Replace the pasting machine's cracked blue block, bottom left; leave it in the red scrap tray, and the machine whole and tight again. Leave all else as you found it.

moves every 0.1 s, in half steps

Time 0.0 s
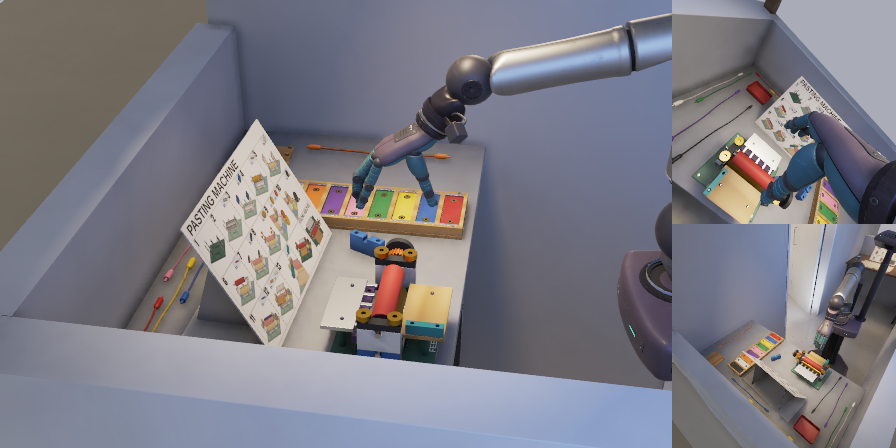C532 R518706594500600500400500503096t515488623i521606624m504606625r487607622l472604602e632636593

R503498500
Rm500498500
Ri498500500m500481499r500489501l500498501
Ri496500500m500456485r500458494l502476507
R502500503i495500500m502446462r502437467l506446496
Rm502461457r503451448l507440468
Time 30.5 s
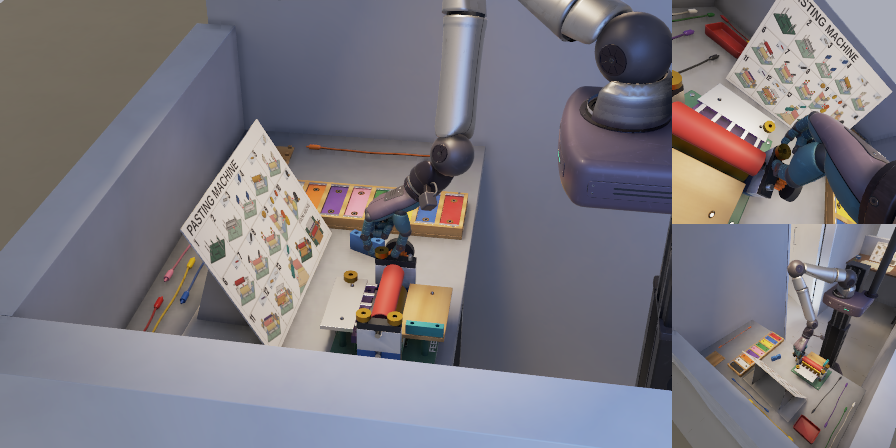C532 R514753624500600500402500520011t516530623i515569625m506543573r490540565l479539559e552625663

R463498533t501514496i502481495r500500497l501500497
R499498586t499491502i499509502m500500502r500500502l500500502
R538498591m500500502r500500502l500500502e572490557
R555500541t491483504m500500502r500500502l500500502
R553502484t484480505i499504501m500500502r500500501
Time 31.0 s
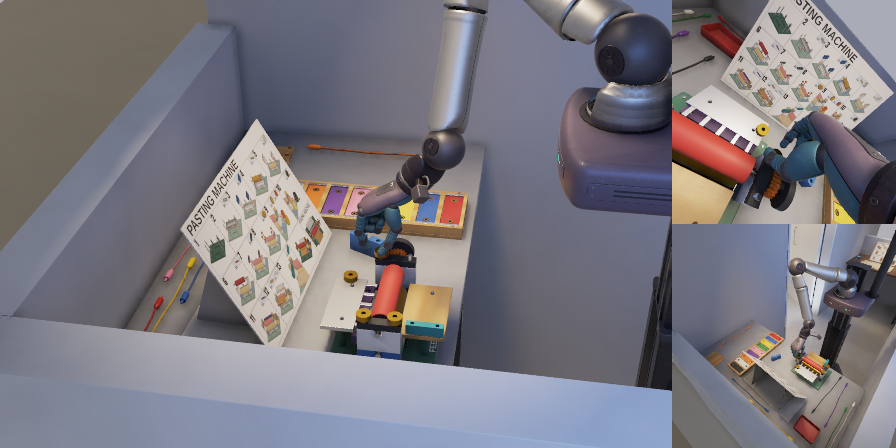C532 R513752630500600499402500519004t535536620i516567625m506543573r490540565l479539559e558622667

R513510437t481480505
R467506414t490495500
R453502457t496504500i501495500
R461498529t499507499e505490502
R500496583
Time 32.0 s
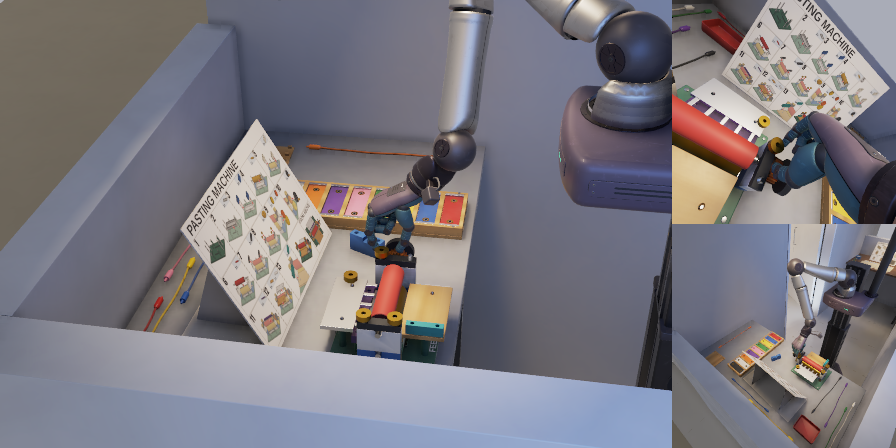C532 R516753629499600500402499521017t514526624i514573626m507543575r490540566l479539559e556624666

R454500459t501500500
R461498534i501496499
R499496586
R538498591i500500499
R552498541i499501500e545502535
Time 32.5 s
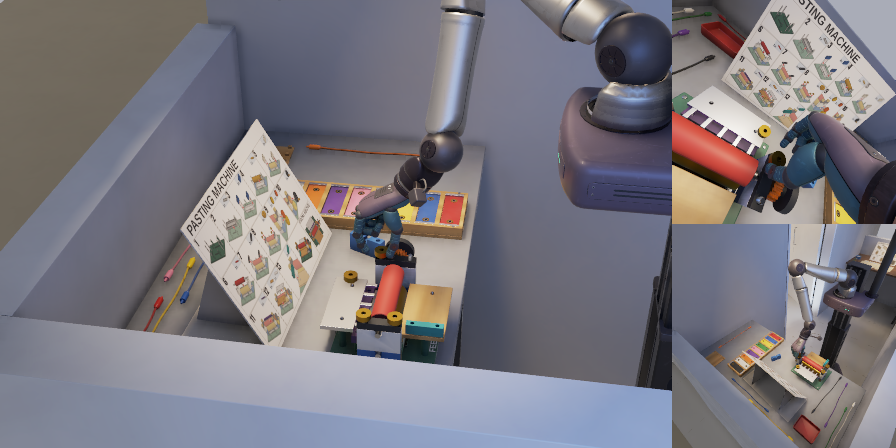C532 R511753629500600499402500520019t523521625i515567625m507543575r490540566l479539559e557623666

R543500469t493506499e504516507
R504500412t499501500e457524473
R468500408e434516451
R455500460i501495499e458500466
R461498534i501496500e501486497
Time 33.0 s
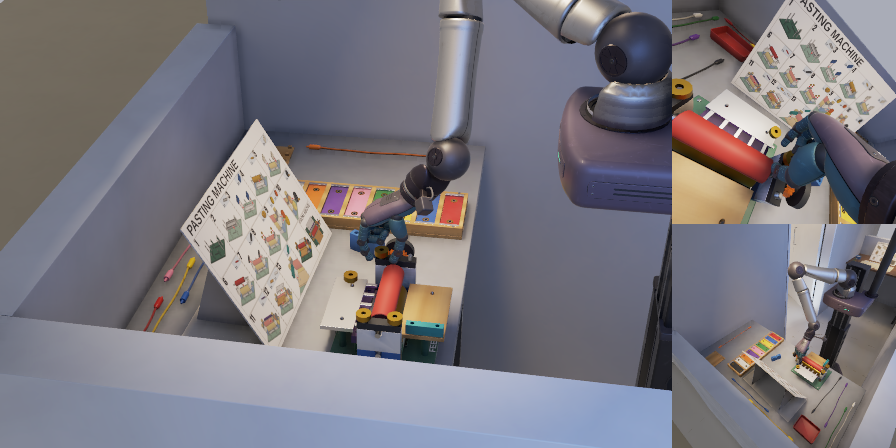C532 R513753622500600500402500520016t515526624i514570625m507543574r490540566l479539559e552626663

R499496586e551484537
R536496592
R551498539
R542500467t494506499
R506500411t499502500
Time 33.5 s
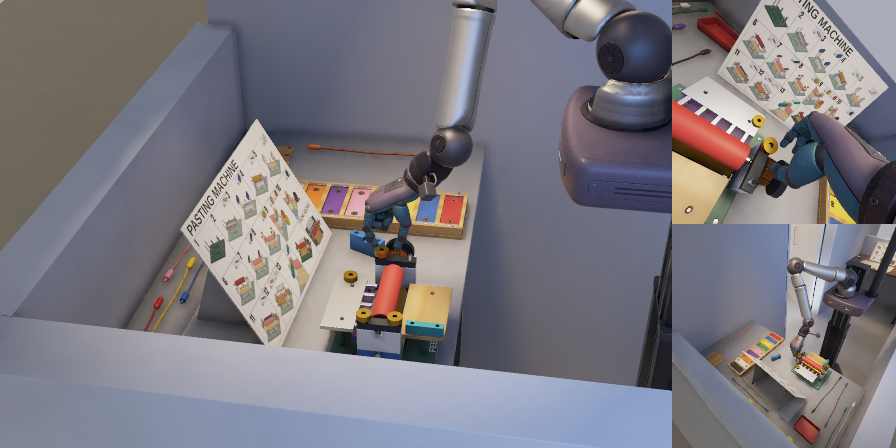C532 R516753632500600500402500520015t515525624i515568626m507543574r490540566l479539559e559624669

R468500408e434516451
R455500460e462502470
R462498535e508490503
R500496588e550480535
R536498592e571488551
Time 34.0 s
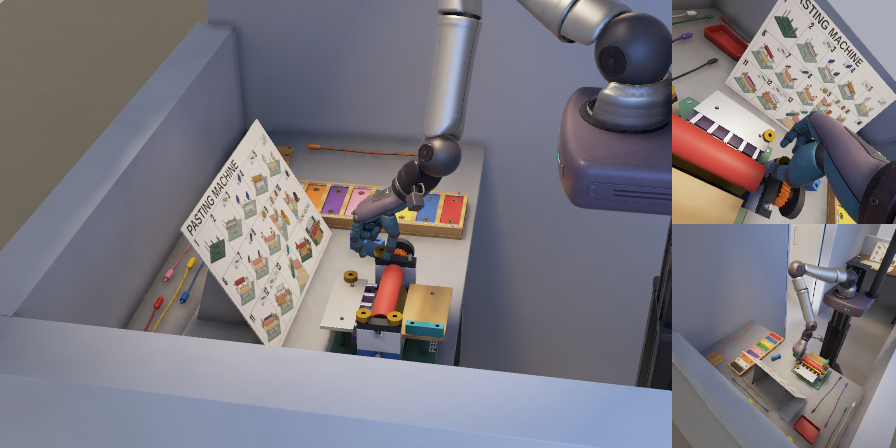C532 R510753625500600500402500520016t517525625i515568626m507543575r490540566l479539559e555624665

R551498539
R542500467t494505499
R504500412
R468498408t500500499
R455498460t501500500i501495499e462502470
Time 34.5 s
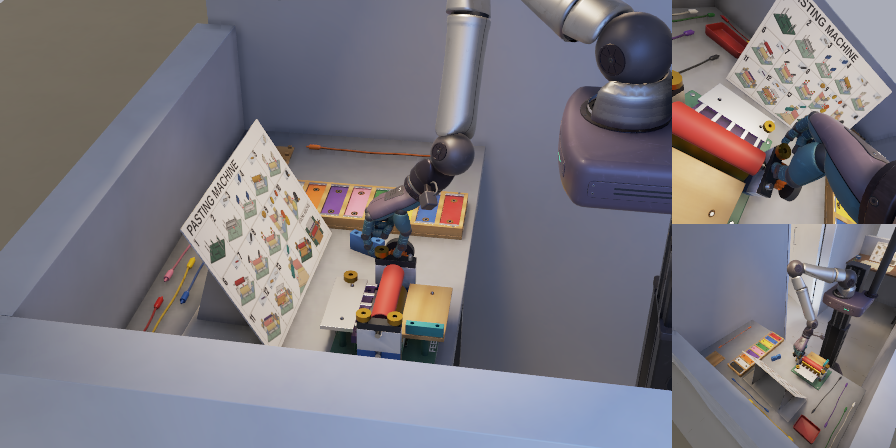C532 R514753624500600500402500520016t514526624i515571626m507543575r490540566l479539559e554626665

R461498534e505490502
R499498586e554488540
R538498591e571488551
R552498541e547500534
R543498469t493506499e503512505
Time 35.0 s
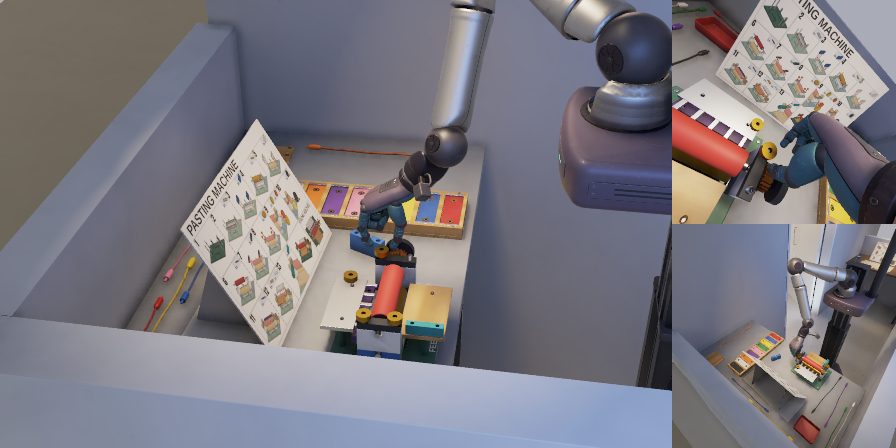C532 R514752634500600500402500520016t516524625i515568625m507543575r490540566l479539559e561624670

R504500412t498502499
R468500408
R454500459t501499500
R460498532
R496496576e541484528
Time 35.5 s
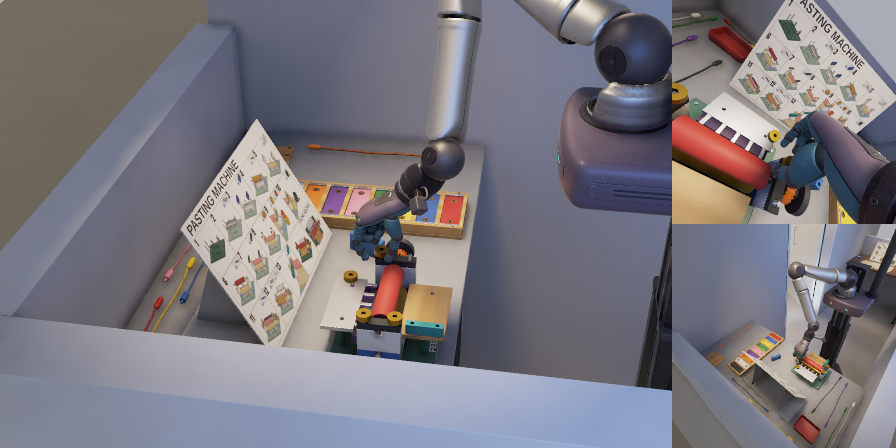C532 R510753624500600500402500520015t515526624i515568625m507543574r490540566l479539559e553626664

R531498578e561490545
R537498560t494503500e553496538
Rt493506499
Rt498502500
hold
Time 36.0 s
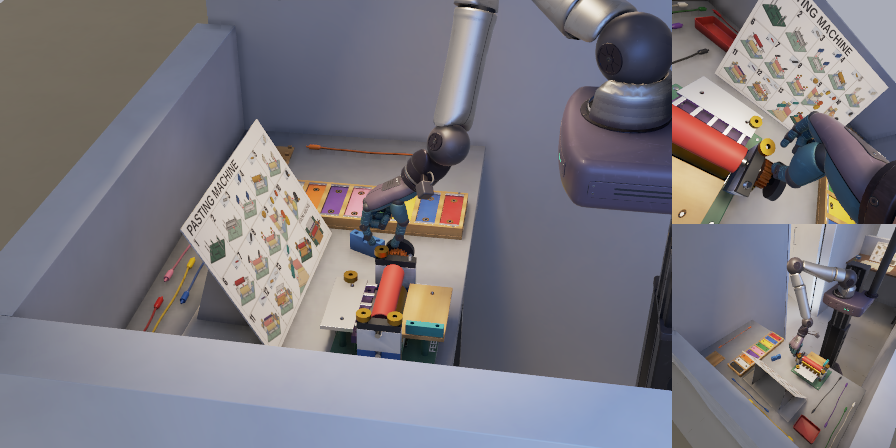C532 R514753634500600500402500520015t514526624i515568625m507543574r490540566l479539559e562624670

Rt501500500
hold
hold
R517500471
R523500441
R502500416
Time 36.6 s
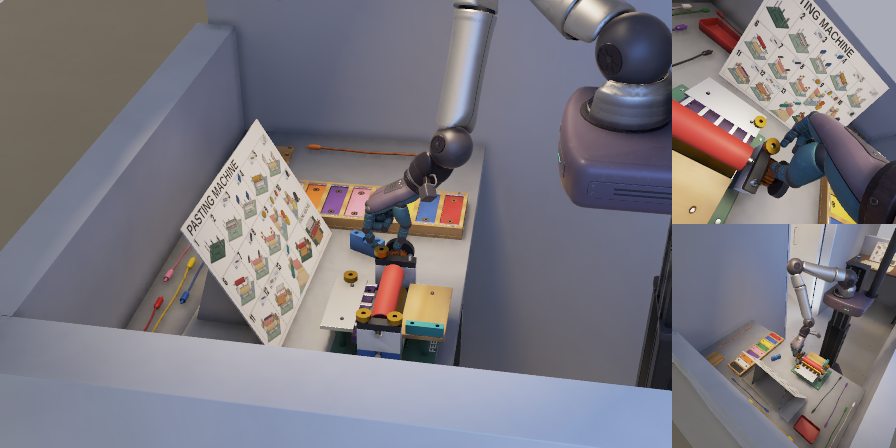C532 R516753631500600500402500520015t515526624i515568625m507543574r490540566l479539559e560625670

R470498419e436514454
R455500465e463502472
R462498535i501496500e504488500
R497498587i500499500e552484536
R536498592
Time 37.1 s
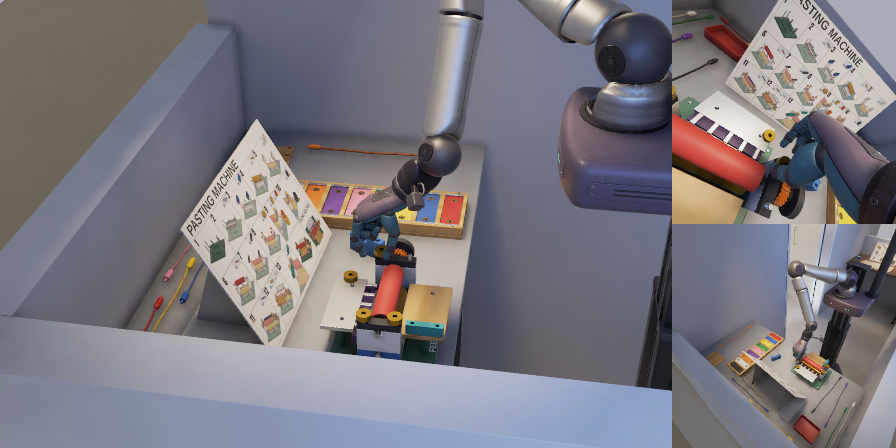C532 R510753627500600499402500520017t521523625i515568626m507543574r490540566l479539559e556625666

R551498539
R543498469t493506499
R505500414t499501500
R468500408e434520455
R454500459
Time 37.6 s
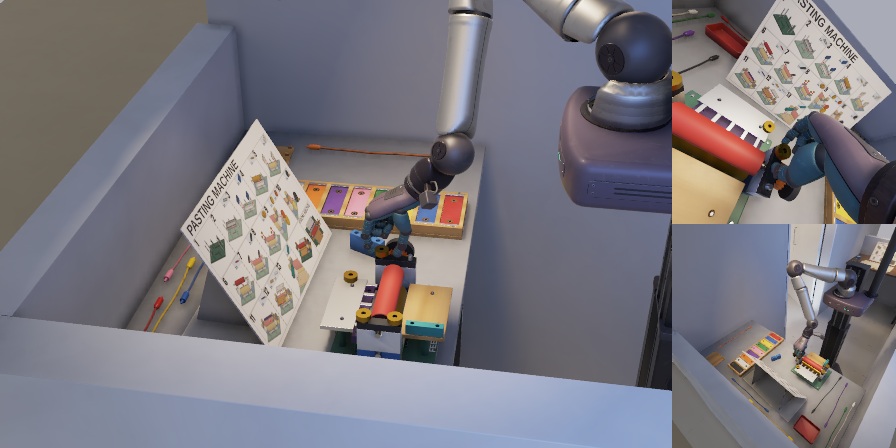C532 R514753624500600500402500520016t515526625i514571626m507543575r490540566l479539559e556627667

R461498534i501496499
R499496586i500499500
R538498591
R551498539e551500537
R542498467t494506499
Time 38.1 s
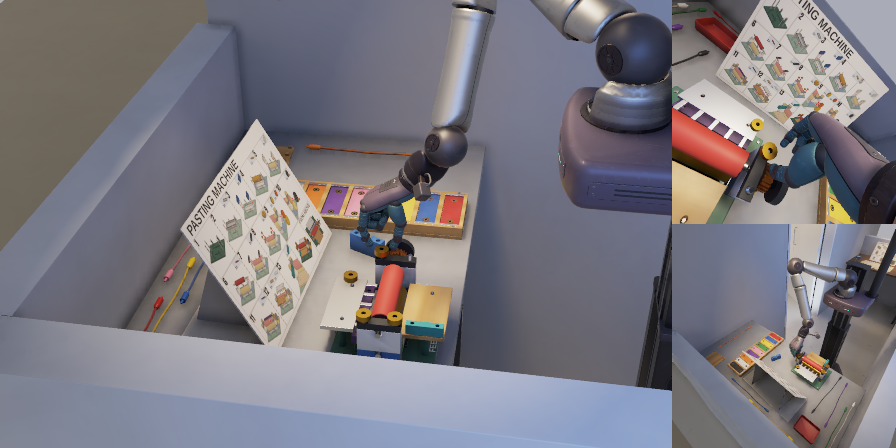C532 R514752634500600500402500520016t516524625i515568626m507543575r490540566l479539559e562625671

R505500414t499502500
R468500408
R455500460
R461498534i501496499e504488500
R499496586e551480534
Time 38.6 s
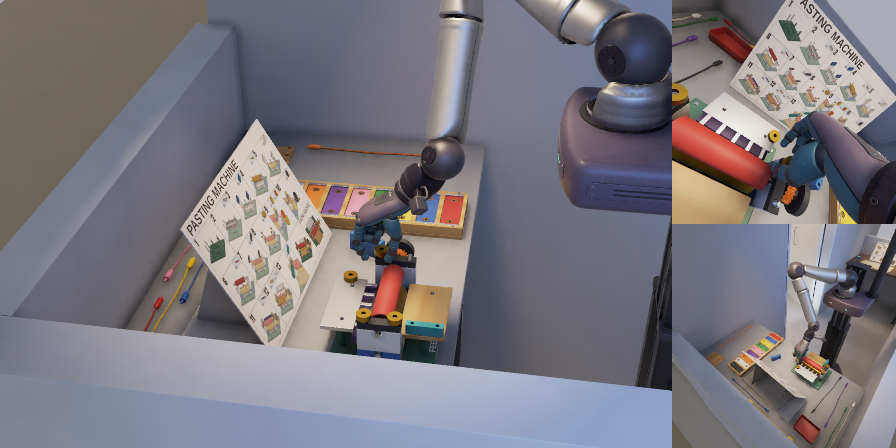C532 R510753624500600500402500520014t515526625i515568625m507543575r490540566l479539559e555627666

R538498591e576490551
R552498541t493502499
R543498469t493505498
R504498412t499501499i500501500
R466500407
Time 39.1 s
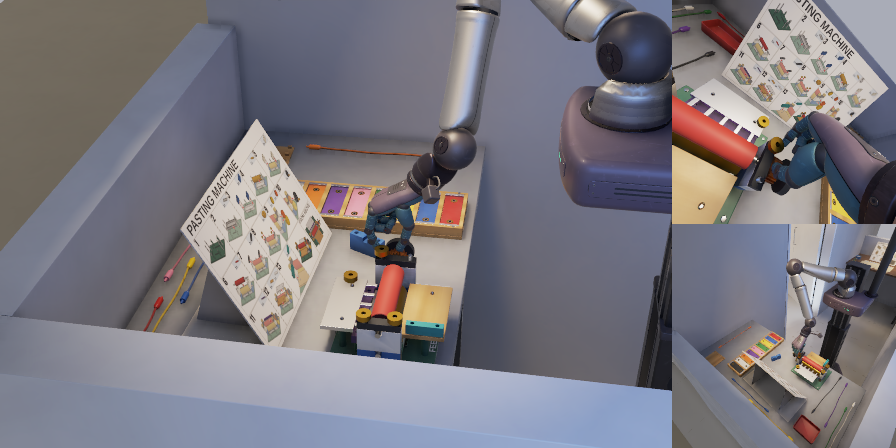C532 R516752629499600500402499521017t514526624i514573626m507543575r490540566l479539559e561627670

R454500459i501495500e458504470
R461500534i500496500e505490502
R499496586e554482535
R538498591
R551498539
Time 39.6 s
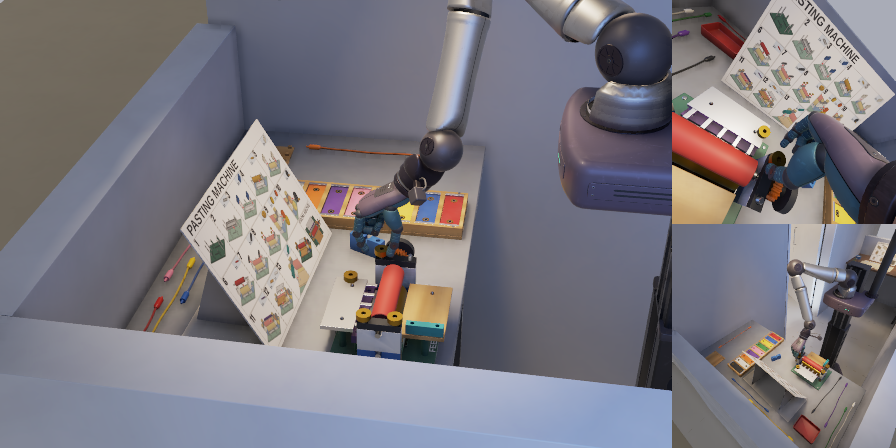C532 R512752631500600500402500520020t520521625i515568626m507543575r490540566l479539559e561626670

R543500469t494506500
R504500412t499502500e453524475
R468498408
R455500460
R461498534
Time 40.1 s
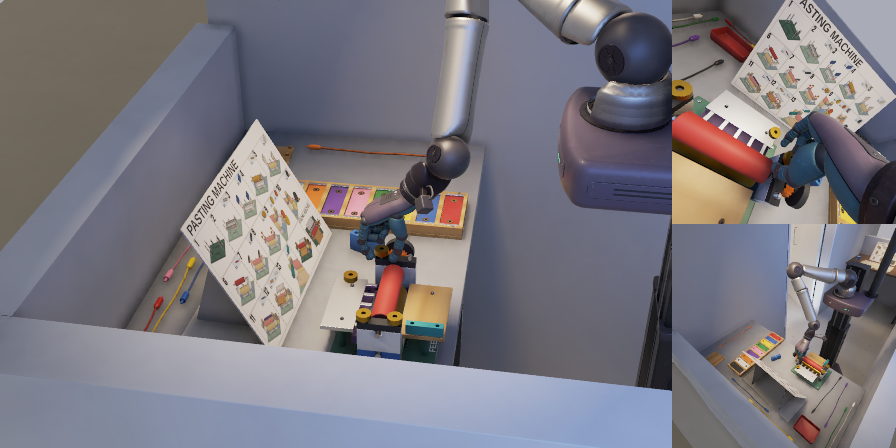C532 R512752622500600500402500520014t515526624i515569626m507543575r490540566l479539559e556628667

R499498586t500499500
R538498591e574488547
R551498539
R543500466t495505499
R504500412t499502500
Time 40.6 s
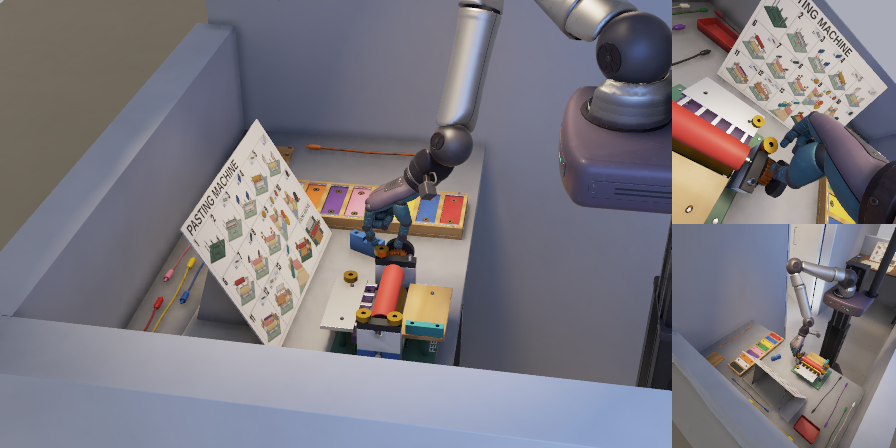C532 R516752632500600500402500520015t515525624i515568626m507543575r490540566l479539559e564627672

R468500408e430518455
R456500462t501500500e458502470
R461498534e505488502
R496498576
R530498575
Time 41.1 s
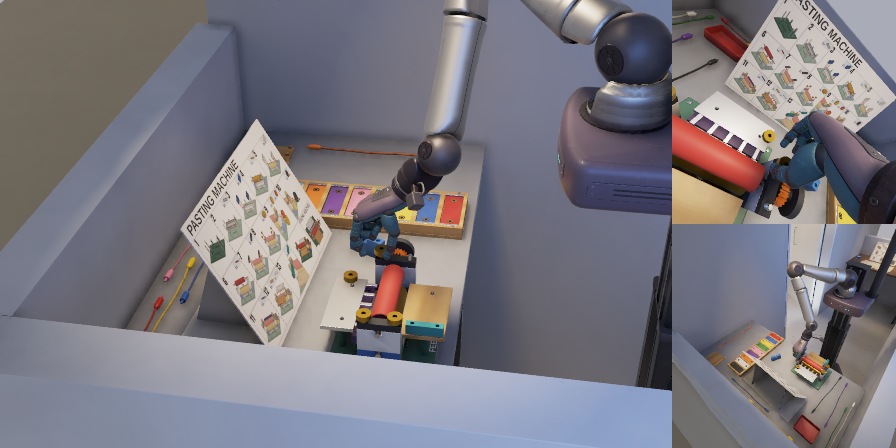C532 R510752627500600500402500520019t519521625i515568626m507543575r490540566l479539559e558627669

R531498534
R516500483t497506499
R502500465t499502500
R500500473
R501498488
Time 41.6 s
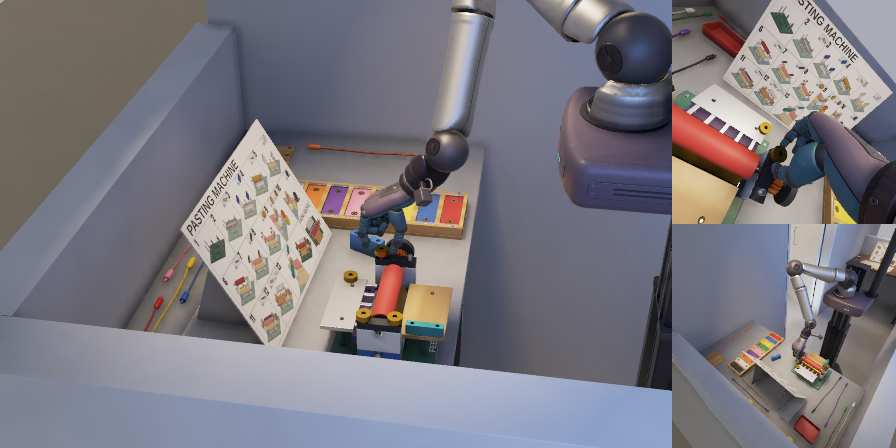C532 R513752628500600500402500520014t514526624i515568626m507543575r490540566l479539559e560627670

hold
hold
hold
Rt501505500i501494500
Ri500494500
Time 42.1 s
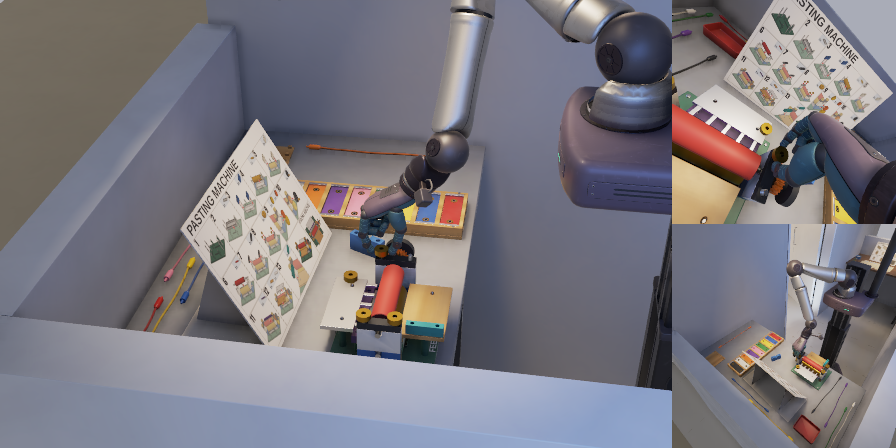C532 R513752628500600500402500520011t515528625i515566626m507543575r490540566l479539559e560627670

Rt500505500i500495500
Rt501507498i501493498m500500499
Rt501514496i502486495m500500497r500500497l500501498
Rt502518494i503482493l501500497
R502486499t502519494i503482494m500500497r500500497l501501497
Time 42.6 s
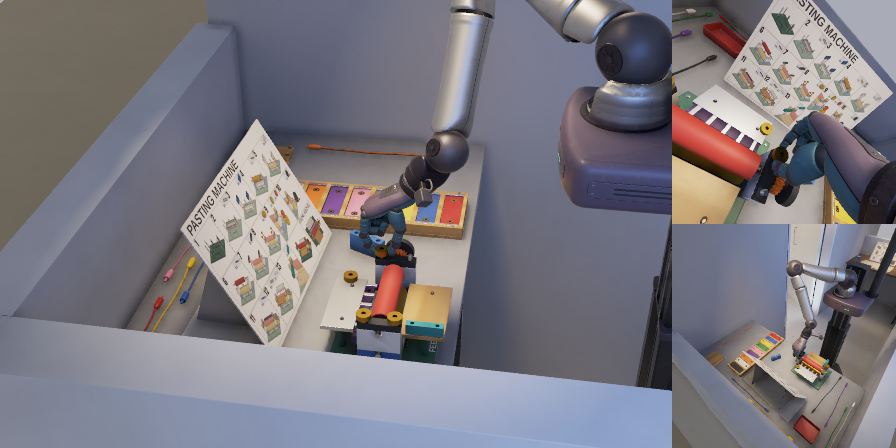C532 R513752628500600500402500520009t515529624i515564625m507543572r490540564l479539557e560627670

R501462497i503482494m500500497r500500497l501501498
R487456484m500500497r500500497l500500498e494460485
R469474462m500500497r500500497l500500498
R452506442
R441536429m500500497r500501497l500501498
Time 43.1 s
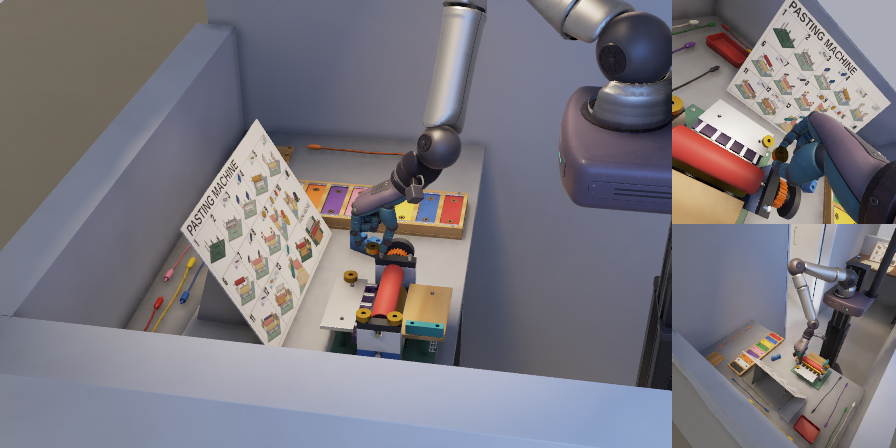C532 R507748622500600500402500520009t515530624i515564625m507543568r490540559l479540554e556623666

R442556431
R451566440m500500497l500501498e437576456
R465566455r500501499e454574467
R479558473e471564479
R491544487t501519493m500501498r499501499e486548491
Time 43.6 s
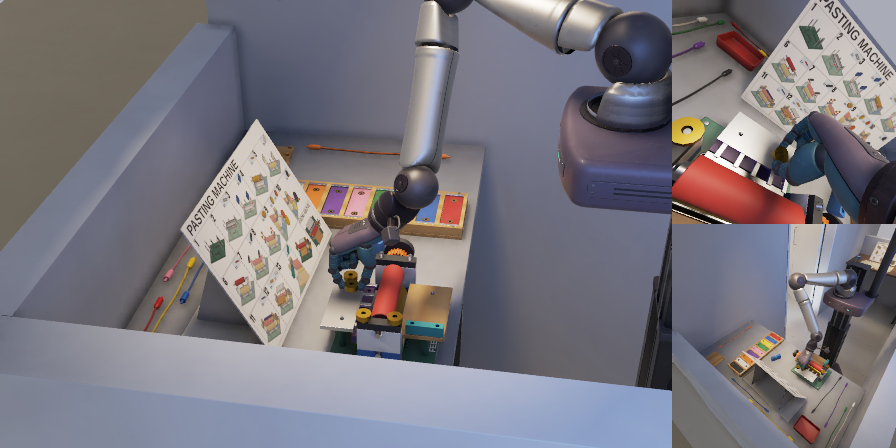C532 R498761611500600500402500520009t515530624i515564625m507543564r490541557l478541551e544637657

hold
hold
Rt502519494m500501500r500502499
hold
hold
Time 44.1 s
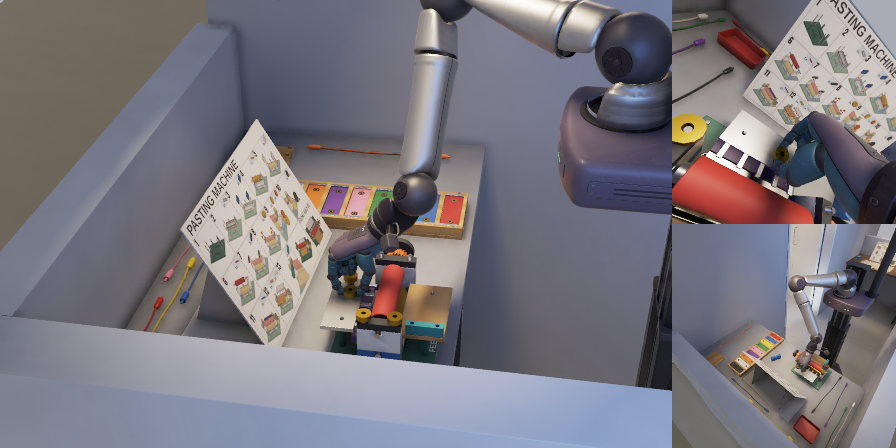C532 R498763611500600500402500520009t514530624i515564625m507545563r490543556l478541551e543640657

Rt501510497i502490497r500499500
R502498499t500501500i500500501
R502496499t500498500i500502500
R502488499t500496500i500504500
R503454496t501493500i500507499m500499503r500499502l500499501
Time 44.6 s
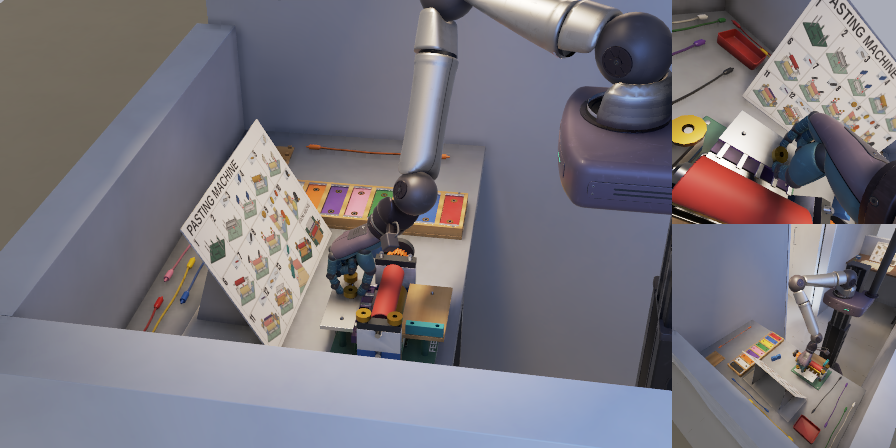C532 R498762611500600500402500520015t514526624i515568626m507545563r490542556l478541551e543640657

R504418491m500499506r500497503l500499504
R507396470i500503500r500499506l500499503e502408483
R512398444m499500506l501499505
R517410419m499500505r500500503l501499504
R519420407m500499504r500500502l501499504
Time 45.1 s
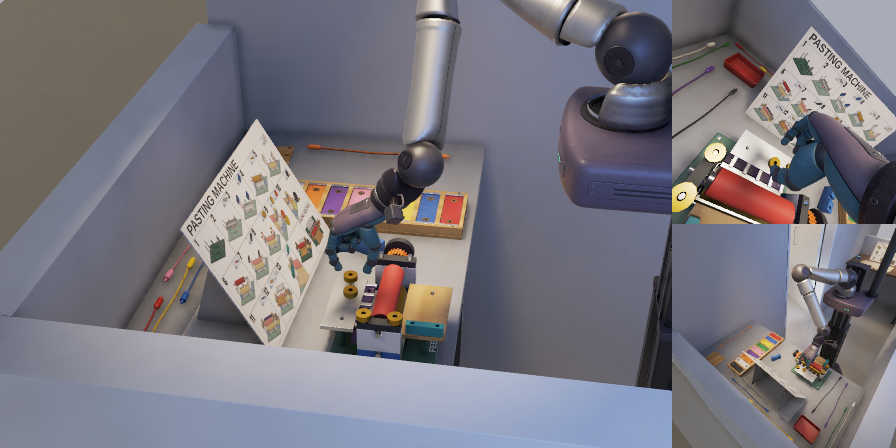C532 R500743601500600500402500520022t515521624i515572625m506544572r490540563l479539558e543624653

R520426400m500500502r500500502l500500502e473450439
R520434400m500500502r500500502e473462439
R519472409r500500502
R518518426
R512564453
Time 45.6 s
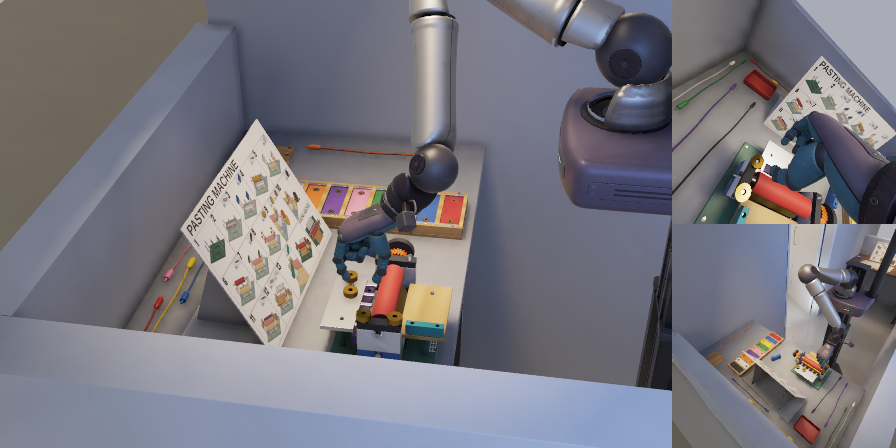C532 R503737582500600500402500520021t515521624i515572625m506543574r490540566l478539559e536619640

R507590478e464592478
R504592495e475590490
R504580500e484580495
R503550501
R503524501
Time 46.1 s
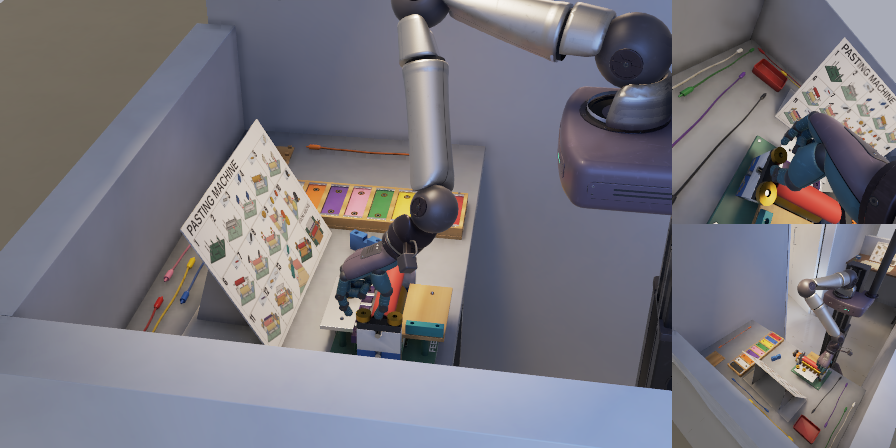C532 R504753581500600500402500520021t515521624i515572625m506543574r490540566l478539559e530635637

hold
hold
hold
R507498526t500502500i500498500
R513498543t501508499i501491499m500500498r500500499l501500499
R525498518t500502500i500497500m500500499r500500501l501500500
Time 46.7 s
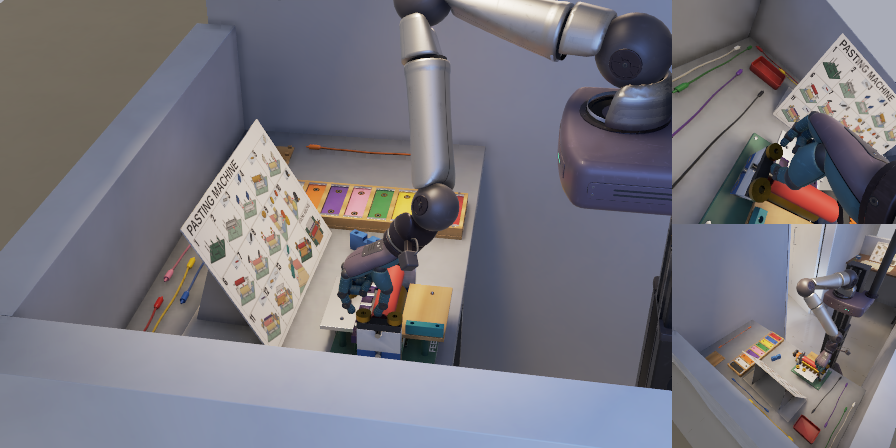C532 R504753585500600500402500520015t516526624i516567625m506543573r490540565l479539559e531635639

R528500472t501509499i501491498m500500498r500500499l500500499
R502500429t500501500i500498500m500500501r500500501l500500501e473520448
R470500419t500507499i501490498m500500499r500500498l500500499e472518440
R457498464t500511497i503479495m500500497r500500497l501500497e489504474
R464498534t499496501i499500500m500500501r500500501l500500501e512486523
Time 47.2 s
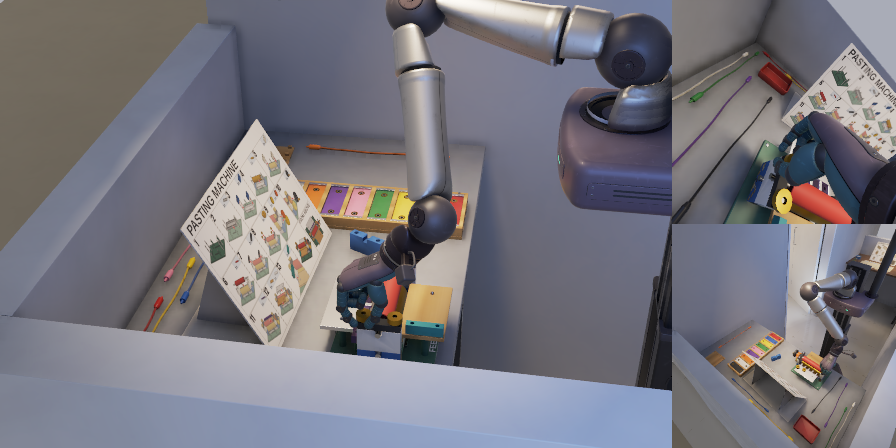C532 R501753575500600500402500520000t516535622i517556623m506543571r490540563l479539557e528638633

R498496589r500500502l500500502e532478562
R537498594i499510502l500500502e538482573
R552500541t493496501e516504532
R541500470t492503499e489520483
R505500414t498501499e468526442
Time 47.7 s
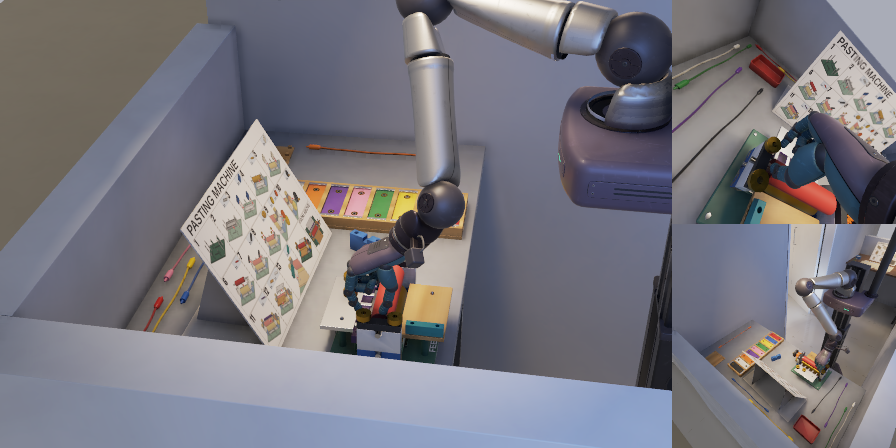C532 R506753585500600500402500520016t516524625i515567625m506543574r490540566l479539559e532636641

R469500410t499501500e467520436
R456500462
R462498535
R498496589
R537496593e538482570
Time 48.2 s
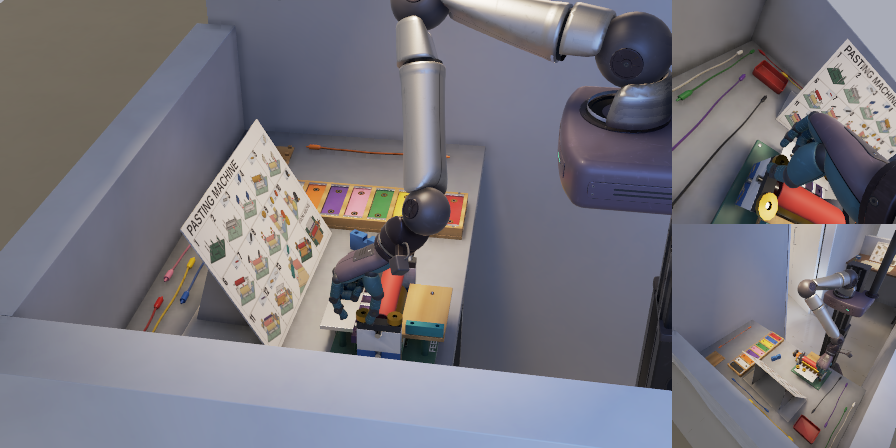C532 R501753582500600500402500520020t522520625i515568625m506543574r490540566l479539559e530636637

R551498539t494503499e518504536
R542498467t495506499e491522487
R504500412t499502499e467526440
R469500410e465516432
R456500462t500499500e486500473
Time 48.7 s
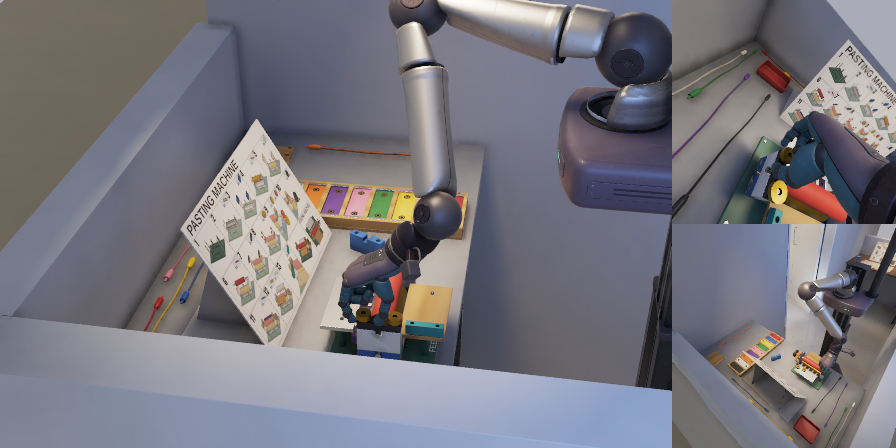C532 R503753575500600500402500520015t515526624i515569625m506543574r490540566l479539559e529639636

R463498537e512482523
R498496589e534478566
R537498593
R551500539t494504499
R541498466t496506499
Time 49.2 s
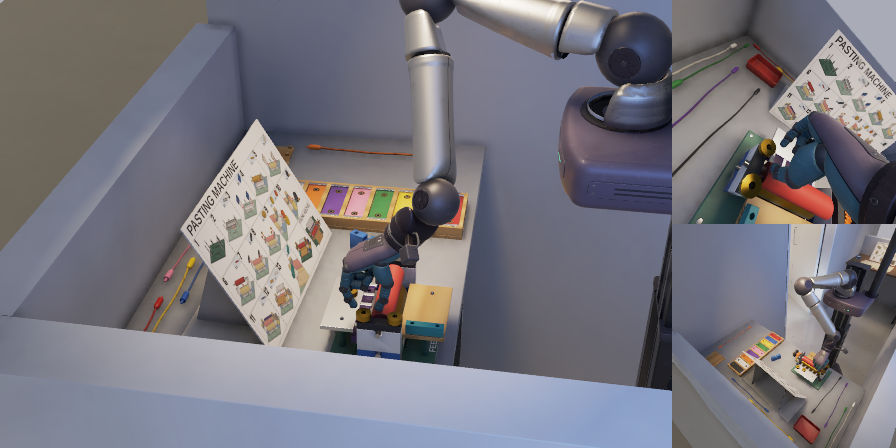C532 R506753586500600500402500520016t515525624i515568625m506543574r490540566l479539559e534636643

R507500413t499502500e466526439
R469500410e466520434
R457500464t500499500e487502475
R461498538e513482525
R498496589e534474566
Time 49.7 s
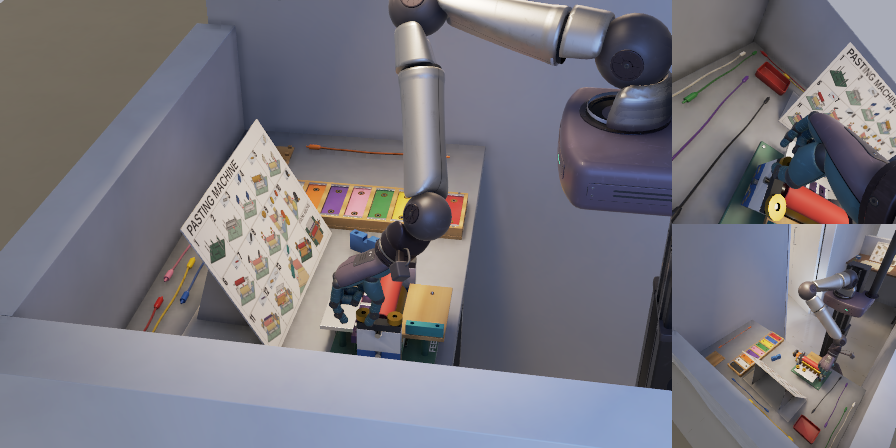C532 R500753577500600500402500520015t514526624i515568625m506543574r490540566l479539559e529638636

R536496592e539480572
R551498539e517500534
R541498466t495506499e488520481
R507500413t499502500e466530439
R469500410e465522432
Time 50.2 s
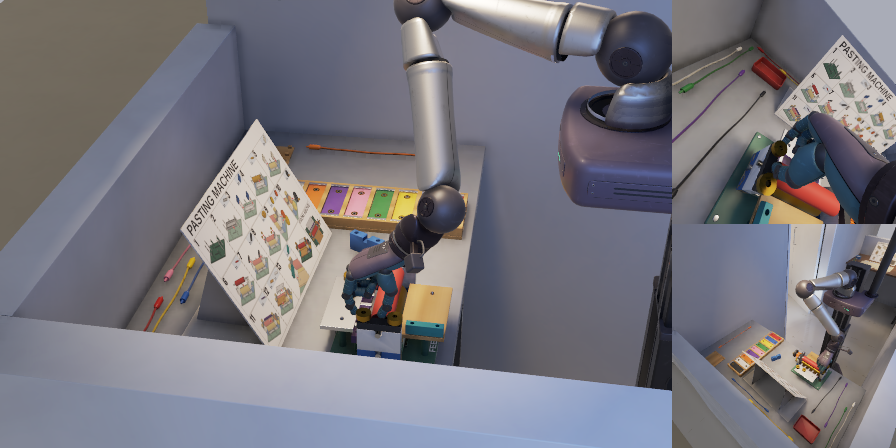C532 R505753579499600500402499520017t514526624i514573626m506543574r490540566l479539559e531638640

R457500464
R462498535t501500500
R498498589
R536498592e539482572
R551500539e518504536
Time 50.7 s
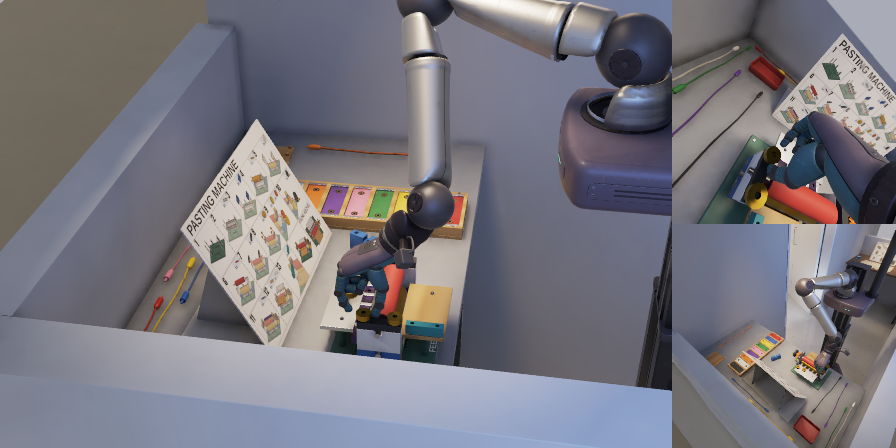C532 R503753586500600500402500520017t517523625i515568625m506543574r490540566l479539559e533636642

R542498467t494506499e490522485
R507500413t499501500e466530439
R469498410e465522432
R457498464
R462498535
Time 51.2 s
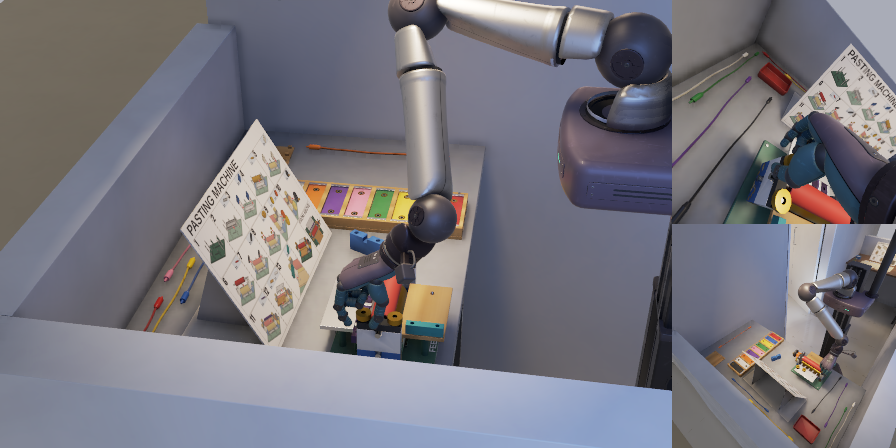C532 R501753575500600500402500520015t515526624i515568625m506543574r490540566l479539559e529640636

R498498589
R536498592e540484569
R551498539e519504533
R542498467t495506499e490522485
R505498414t499502499e466524443
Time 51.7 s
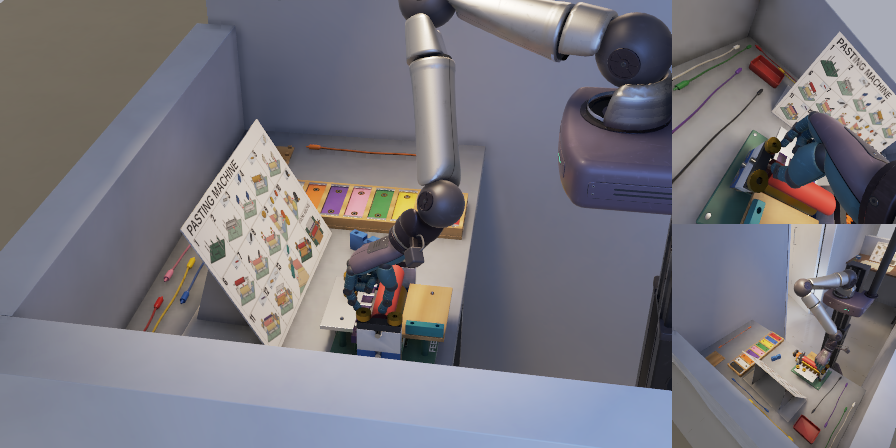C532 R507752583500600500402500520016t515526624i515570625m506543574r490540566l479539559e533638644

R469500410e464520435
R457500464e485502472
R462498535t500499501e512482523
R497498578e529480552
R530498579e533482560
